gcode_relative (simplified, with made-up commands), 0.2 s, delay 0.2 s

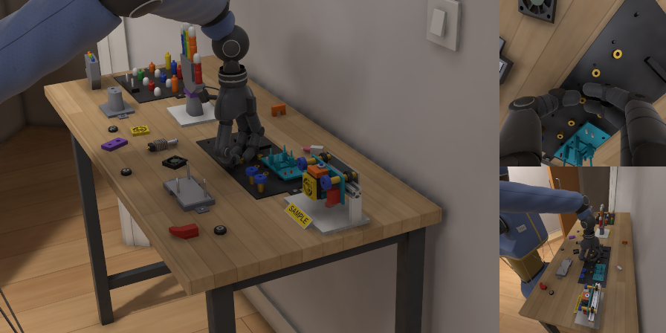R 734 -56 6, 0 0 -100, 68 74 0, 3, tips 0 -14 158, 15 9 159, -15 13 160. Base. Camera 450 -1667 759, 17 89 -42, 98 -21 -5

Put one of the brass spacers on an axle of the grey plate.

G91 G1 X0.0 Y0.1 Z2.4 A0.0 B0.0 C0.0 S1.1
